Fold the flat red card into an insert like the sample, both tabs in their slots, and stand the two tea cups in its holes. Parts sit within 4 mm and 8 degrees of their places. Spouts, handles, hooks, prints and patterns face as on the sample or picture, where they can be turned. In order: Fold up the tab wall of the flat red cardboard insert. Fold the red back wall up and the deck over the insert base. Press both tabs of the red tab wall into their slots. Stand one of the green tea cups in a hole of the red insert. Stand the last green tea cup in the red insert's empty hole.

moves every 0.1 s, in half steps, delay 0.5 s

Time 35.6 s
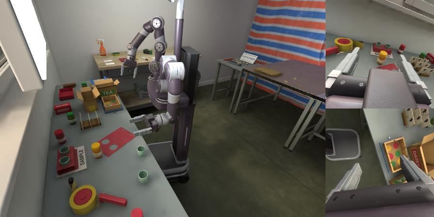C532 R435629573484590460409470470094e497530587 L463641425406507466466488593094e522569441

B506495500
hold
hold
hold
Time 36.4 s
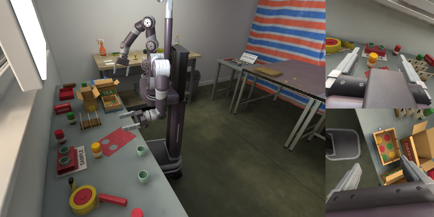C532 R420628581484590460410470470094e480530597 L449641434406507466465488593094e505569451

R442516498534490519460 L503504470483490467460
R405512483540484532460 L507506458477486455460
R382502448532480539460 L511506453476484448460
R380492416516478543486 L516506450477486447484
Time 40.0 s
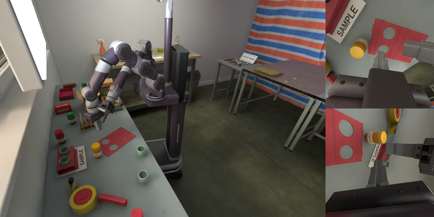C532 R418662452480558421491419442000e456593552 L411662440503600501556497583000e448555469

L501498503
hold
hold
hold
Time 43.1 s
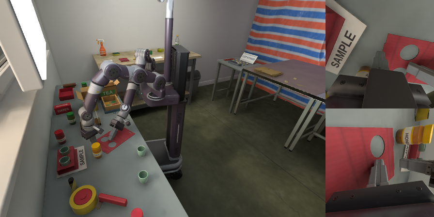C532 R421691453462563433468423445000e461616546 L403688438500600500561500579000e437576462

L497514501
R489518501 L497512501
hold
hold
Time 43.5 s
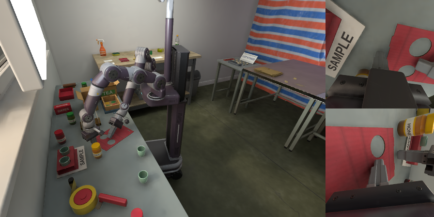C532 R418692458462563433468423445000e459614549 L403692438500600500561500579000e436578462

L502504507
Re493494483 L508498513e499496502
R496502501500500500510e500500500 L494502498e501492503
R496502501503500499505
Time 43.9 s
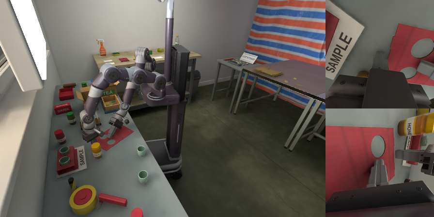C532 R418692458462563432469422446000e459615549 L403693438500600500561500579000e435580461

hold
hold
L498502499
R501508504
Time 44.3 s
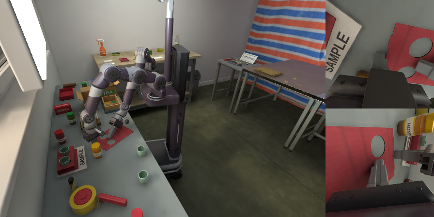C532 R418691458461561431469421447000e459615549 L404693439500600500561500579000e435579462

hold
Re495490490 Le498504499
Re493482483 Le498504499
Re492476479 Le501502498
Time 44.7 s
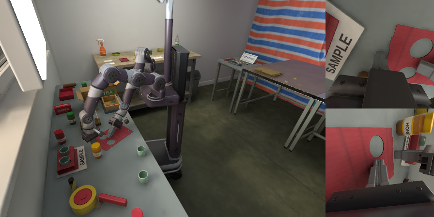C532 R418691458461562432469422446000e459614549 L402693438501600500561499579000e435580462

Re491474476 Le501502498
R501508504e488472471 Le501502498
Re487470469 Le501502498
Re486470464 Le501502498
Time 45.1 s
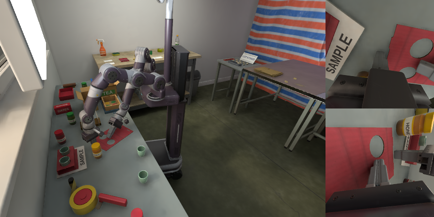C532 R418691458461562432469422446000e459612548 L402693438501600500561499579000e435580462

Re487470462 Le501502498
R501508504e485472462 Le501502498
Re489484474
hold
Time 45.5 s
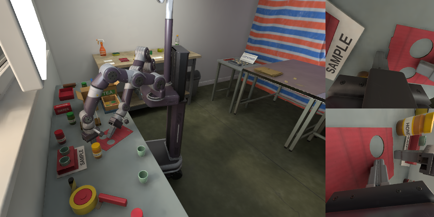C532 R418691457461562432469422446000e457608544 L402693438501600500561499579000e435580461

hold
hold
R501512504505500497500 L504500499497498501500
R501516504507500498500 L508500501
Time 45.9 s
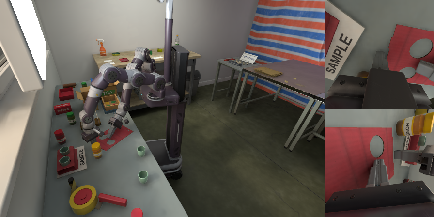C532 R418691457462562432469422446000e455601537 L402693438501600500561499579000e435580461

R500522506507500498500 L508504502
R500530506 L505508504
R500530506
hold
hold
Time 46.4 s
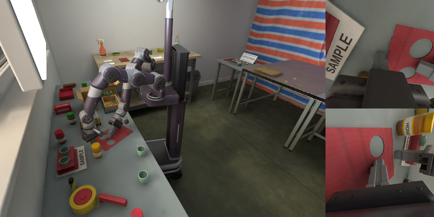C532 R418691457462563432468422446000e454599535 L403693438500600499560500580000e435579461

L508506509
L513504512
L513504512
L509502511
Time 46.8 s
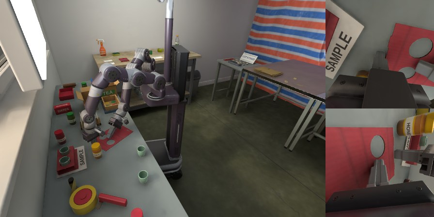C532 R418692457462563432469422446000e454600535 L403693438499600499560501580000e435579461

L508500509
L507496511
L509490511
L509486511
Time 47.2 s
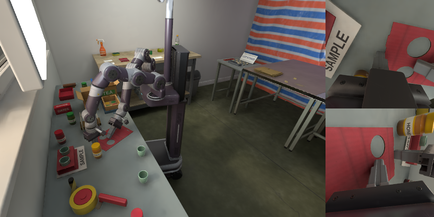C532 R418692457462563432469422446000e454600535 L404693439499600499560502580000e436578462

L512484514
L512480516503498497500
L516480522
L521484528
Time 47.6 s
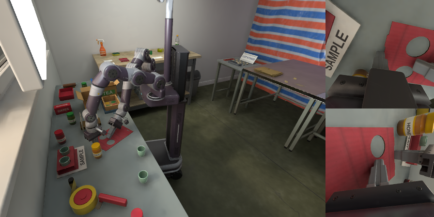C532 R418692457462563432469422446000e454600535 L404692440499600498560502580000e436576462

L522492530
L522502530
L522512530
L523518528
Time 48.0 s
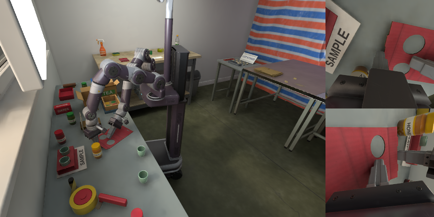C532 R418692457462563432469422446000e454600535 L405688441498600498560503580000e437573464

L518516522
L515516519
L512518514
L509518511
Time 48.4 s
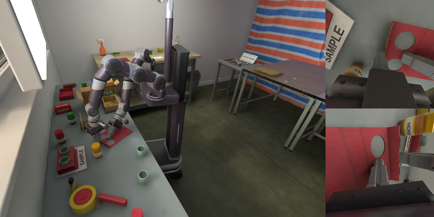C532 R418692457461563432469422446000e454600535 L409686445499600498560502580000e438569466

hold
L503506503
L499490497
R500526506 L495474494
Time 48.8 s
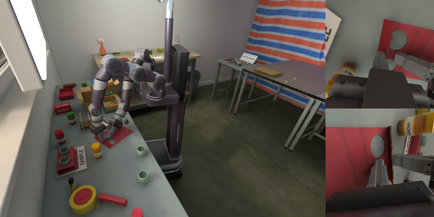C532 R418692457461563432469422446000e454600535 L411689449499600499560501580000e438569466

R500514506 L491464489
R501502509 L487464481
R508492515 L479472472
R520486529504498499500 L477486472
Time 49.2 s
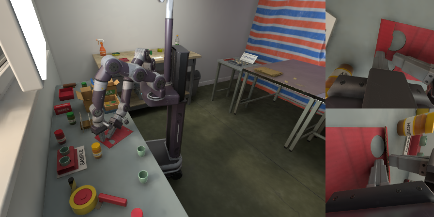C532 R418692457461563432469422446000e454600535 L412690449500600499560501580000e437570466

R543482558499486502500 L480504477
R563486585492472504500 L487516481
R573496601486454506500e492478552 L493526489e497518491
R574506597482444505500 L497530497e490528491
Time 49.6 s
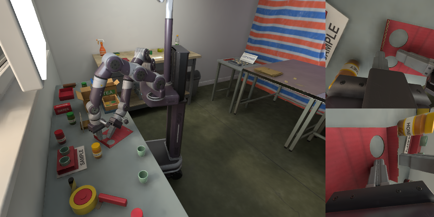C532 R418691458462564433468423444000e454598536 L409683445500600500560500580000e440566466

R559514573485460502500 L500534500
R538520546492484499500 L501532503
R519526521 L505526504
R508526509 L508518509
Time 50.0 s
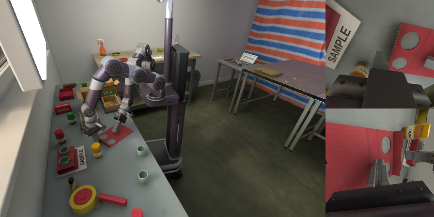C532 R427688471470561427478421443000e456592542 L405685441500600500560500580000e438570465

R506526508 L512510516
L516504524
L519504525
L518504522
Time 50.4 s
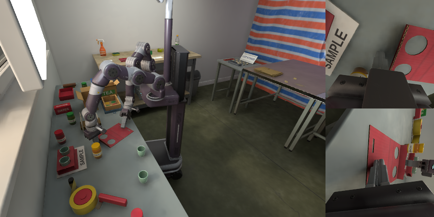C532 R438691483487554417492416447000e453593549 L405692441500600500560500580000e437575463

L514500517
L509494511
L506480506
L505466506
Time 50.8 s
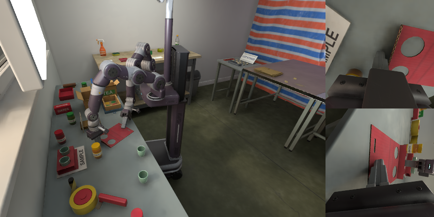C532 R438691483487551415492414449000e453595548 L407693444500600499560501580000e436576463

L509456511
L512452516
L517452524
L523454533
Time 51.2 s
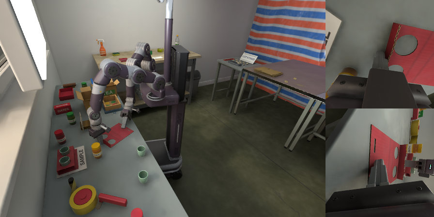C532 R438692483487551415492414449000e453595548 L409692446500600499560501580000e437573465

R504522508 L530460539
L530472539
L509490511
L483508476
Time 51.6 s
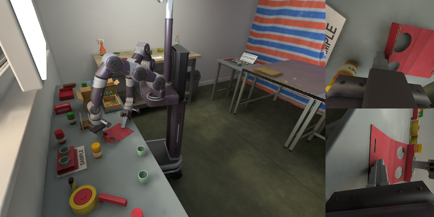C532 R438692483487551415492414449000e453595548 L411683448500600499560501580000e439567467

L465530451
L462550448
L470568461
L481572475
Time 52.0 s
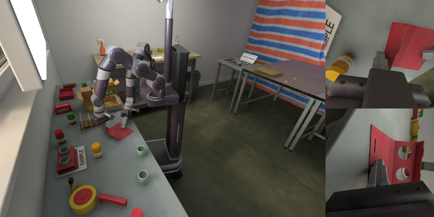C532 R438691483487551415492414449000e453595548 L415675454499600498560502580000e444558472

L492548487
L497518495
hold
hold
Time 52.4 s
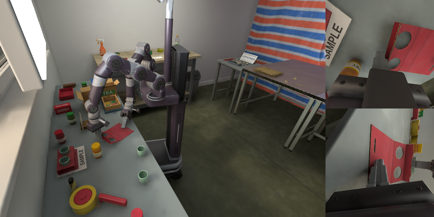C532 R438691483487551415492414449000e453595548 L408683445501600500560500580000e440566467

hold
hold
L498502499
hold
